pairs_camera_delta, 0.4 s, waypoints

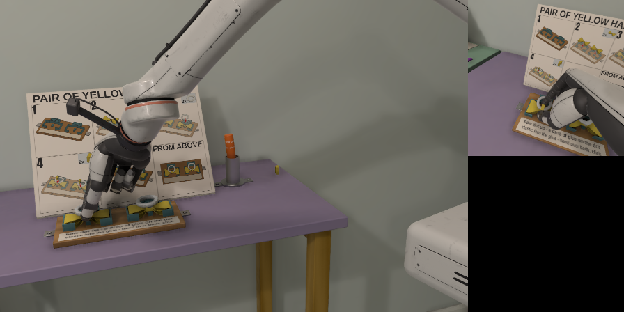R -293 103 887, -39 91 14, -27 -26 93, 6, tips 22 46 177, 23 83 179, 9 64 89, -14 61 80, -31 59 72. Base. Camera 393, -3 -96 -29

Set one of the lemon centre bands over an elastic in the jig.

position x=+0 y=+0 z=+0 grip=+9 thumb thumb_x=+0 thumb_y=-6 thumb_z=+0 index index_x=-1 index_y=+9 index_z=+0 middle middle_x=+0 middle_y=-2 middle_z=+9 ring ring_x=+0 ring_y=-1 ring_z=+5 little little_x=+1 little_y=-4 little_z=+4 | base forward=+0 left=+0 turn_left=+0.0
